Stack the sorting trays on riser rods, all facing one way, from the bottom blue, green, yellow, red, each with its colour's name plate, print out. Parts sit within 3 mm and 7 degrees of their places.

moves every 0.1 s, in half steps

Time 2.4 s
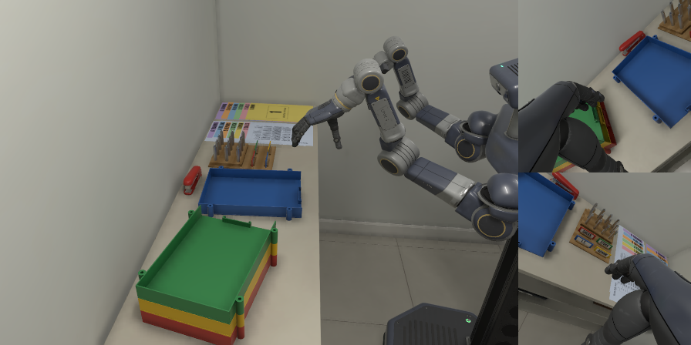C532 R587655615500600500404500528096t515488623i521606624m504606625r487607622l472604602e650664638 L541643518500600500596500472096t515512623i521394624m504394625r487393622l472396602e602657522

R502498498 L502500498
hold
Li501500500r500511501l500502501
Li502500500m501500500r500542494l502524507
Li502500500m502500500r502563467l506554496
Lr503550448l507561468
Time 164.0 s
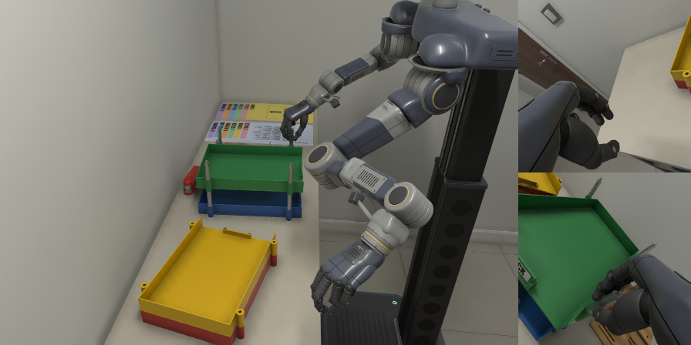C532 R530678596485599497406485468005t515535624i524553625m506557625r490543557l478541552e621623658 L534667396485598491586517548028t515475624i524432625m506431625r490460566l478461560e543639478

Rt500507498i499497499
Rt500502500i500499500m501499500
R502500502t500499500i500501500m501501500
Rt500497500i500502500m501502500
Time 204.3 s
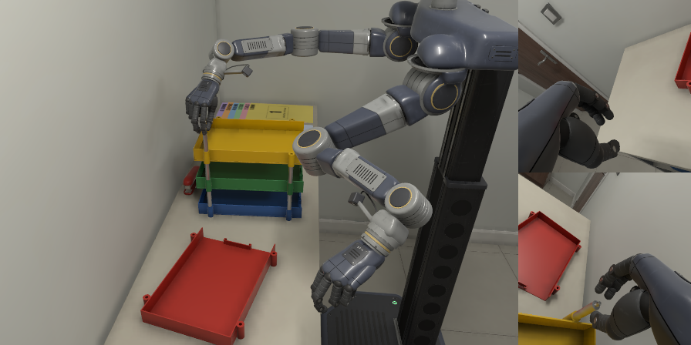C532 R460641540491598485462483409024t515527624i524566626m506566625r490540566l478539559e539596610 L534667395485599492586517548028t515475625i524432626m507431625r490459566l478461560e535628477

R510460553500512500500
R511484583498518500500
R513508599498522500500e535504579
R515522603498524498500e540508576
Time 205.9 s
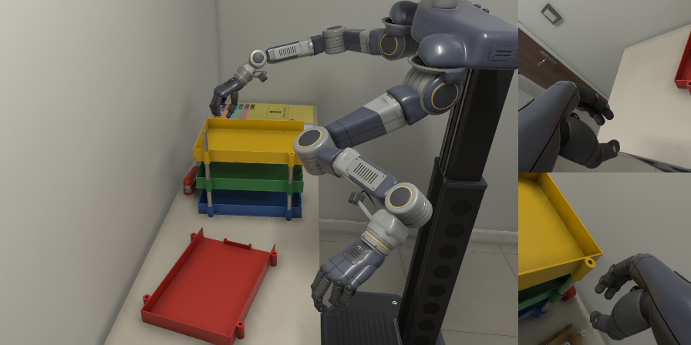C532 R468667617482598491413480455024t515527624i524566626m506566625r490540566l478539559e573606653 L534667396485598491586517548028t515475625i524432626m507431625r490459566l478461560e535628477

R507592544500526502500
R508594535500524500500e503538490
R507596523500524500500e496536484
R503584514500520502500e494538481
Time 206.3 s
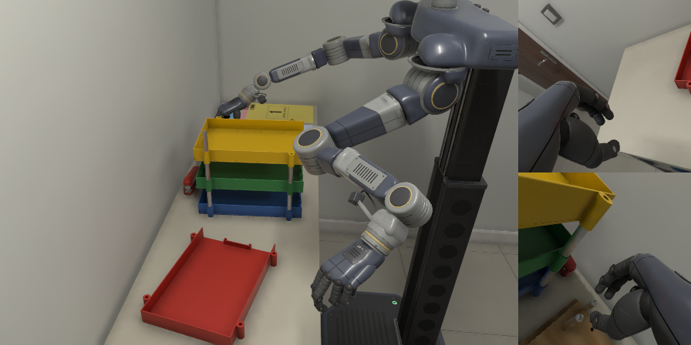C532 R469688624481598494406480472024t515527624i524566626m506566625r490540566l478539559e575615652 L534667396485598491586517548028t515475625i524432626m507431625r490459566l478461560e535628477

R503562506e494536481
R504538502
R504514500500502500500
R502500500
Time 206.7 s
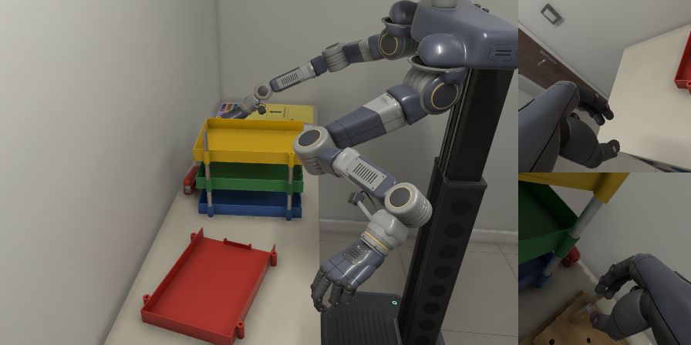C532 R469695625480598495405479475024t515527624i524566626m506566625r490540566l478539559e574621649 L534667396485598491586517548028t515475625i524432626m507431625r490459566l478461560e535628477

hold
hold
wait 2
R502498496
hold
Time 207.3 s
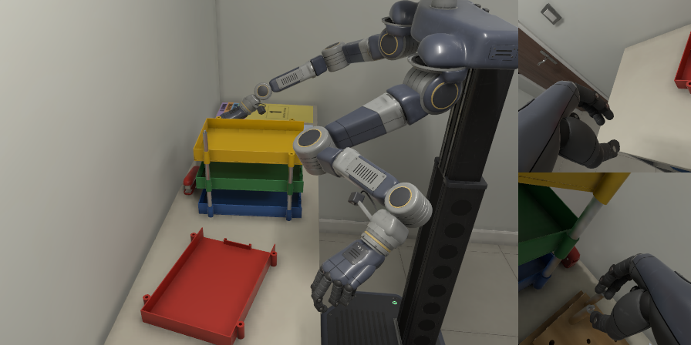C532 R469695625480598495405479475024t515527624i524566626m506566625r490540566l478539559e574621649 L534667396485598491586517548028t515475625i524432626m507431625r490459566l478461560e535628477

hold
hold
R504514500
R504534500t500504500i500494500m500496500
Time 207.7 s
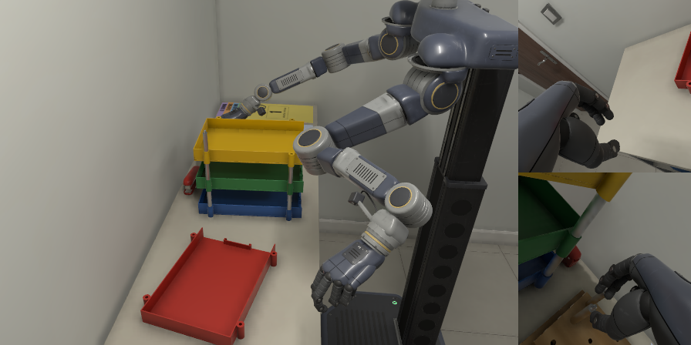C532 R469698625480598495405480475023t515527624i524566626m506566625r490540566l478539559e574622648 L534667396485598491586517548028t515475625i524432626m507431625r490459566l478461560e535628477

R502546500t500505500i500493500m500495500
R502548500t500505500i499493499
R504546500t500505500i499493499m500495500
R504536500t500504500i500494500m500495500
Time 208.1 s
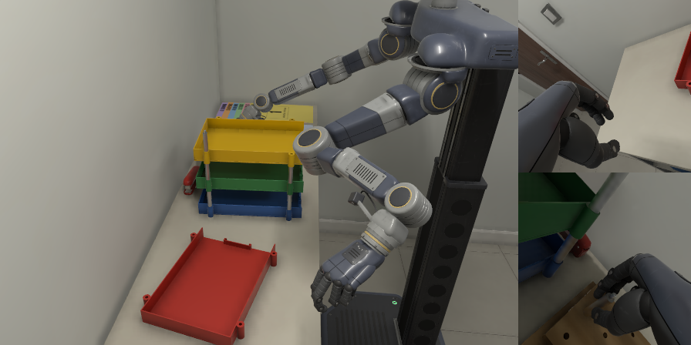C532 R469708625480598494405480475010t515533624i524556625m506560625r490540566l478539559e574631643 L534667396485598491586517548028t515475625i524432626m507431625r490459566l478461560e535628477

R502518500t500504500m500495500
Rt499500500i500495500m501500500
R502498502t500504499i499498499m500499499
Rt501509497i499497498m500496498r500501498l501501498
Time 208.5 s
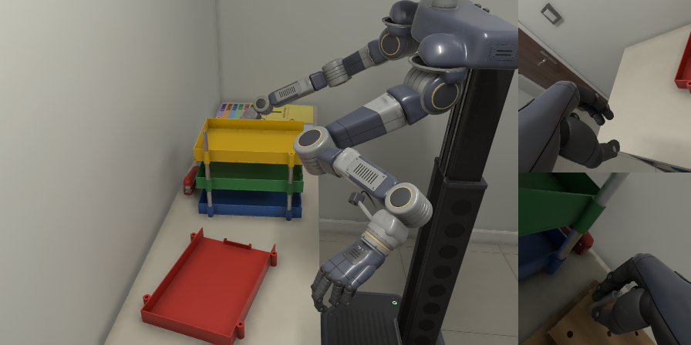C532 R469710625480598495405479475007t515534625i524554626m506559625r490540566l478539559e574633641 L534667396485598491586517548028t515475625i524432626m507431625r490459566l478461560e535628477

Rt501510497r500500497
Rt501507498i499498499l501500497
R502494500r500500497l500500498
R502482500i499497499r500500497l500500498
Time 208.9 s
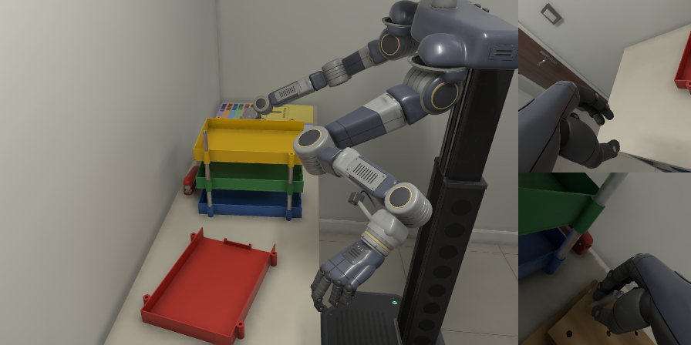C532 R469709625480598495405480475006t516535624i524554625m506558625r491540562l479540556e574633641 L534667396485598491586517548028t515475625i524432626m507431625r490459566l478461560e535628477

R502464500500498502500l500500498e498472520
R504440498500494502500t500507498r500500497l500501498
R506422495500488500500l500501498
R507408493500482498500l500501498
